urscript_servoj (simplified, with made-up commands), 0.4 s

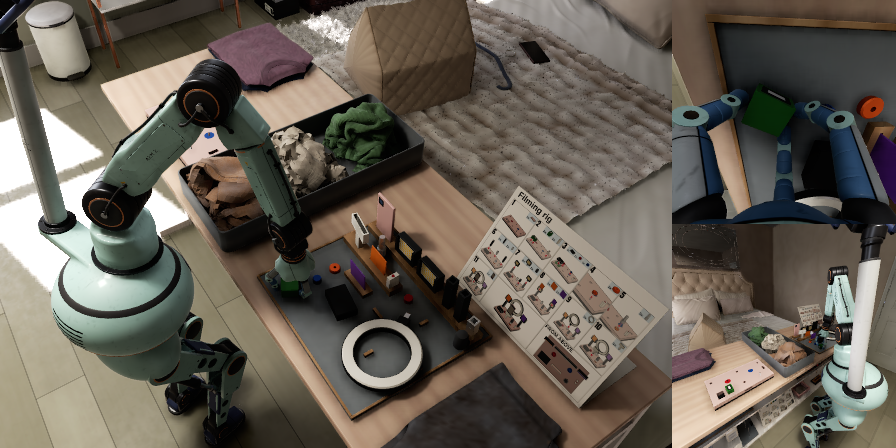R joints 62 31 126 38 24 -49, 181 -330 830, 10 7 -99, 66 -75 1, 44, tips 0 -52 146, 17 9 147, -16 10 147. Torso joints 266. Base. Camera -498 -999 2098, 53 42 -74, 62 -78 -1
servoj([1.0805, 0.5469, 2.2019, 0.6668, 0.4207, -0.8487])
rq_move(175)
set_thumb([0.000, -0.052, 0.146])
set_index([0.017, 0.009, 0.147])
set_middle([-0.016, 0.010, 0.147])
set_torso([0.266])
set_base([0.000, 0.000, 0.0000])

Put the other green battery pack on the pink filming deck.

servoj([0.8849, 0.5120, 2.2428, -0.1900, 0.2787, 0.1611])
set_middle([-0.016, 0.009, 0.147])
